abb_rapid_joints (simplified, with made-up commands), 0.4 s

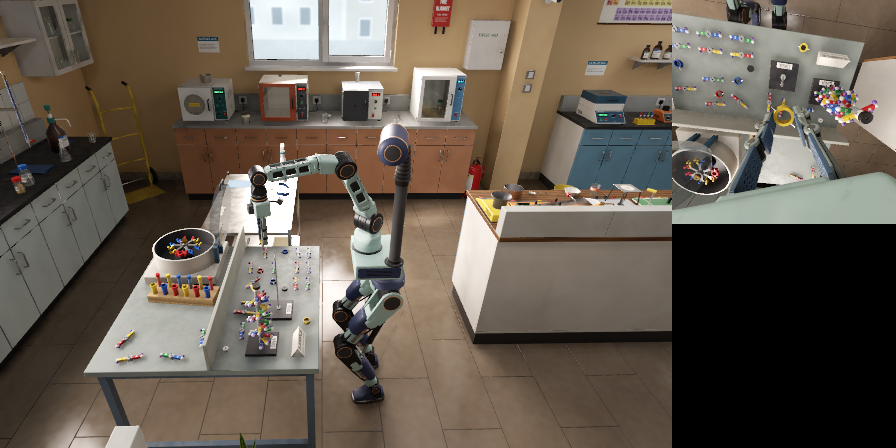R joints -44 23 -30 76 11 85 -6, 498 203 416, 0 0 -100, -37 93 0, 33. Torso joints 341. Base. Camera 279 1688 1351, -5 -86 -51, -100 5 1
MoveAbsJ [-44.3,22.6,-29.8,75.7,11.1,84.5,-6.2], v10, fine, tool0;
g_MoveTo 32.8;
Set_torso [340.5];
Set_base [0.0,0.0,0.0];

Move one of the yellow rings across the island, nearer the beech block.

MoveAbsJ [-42.3,26.7,-29.5,72.9,13.1,83.0,-4.8], v80, fine, tool0;
g_MoveTo 26.5;
Set_base [-0.1,-0.1,0.0];
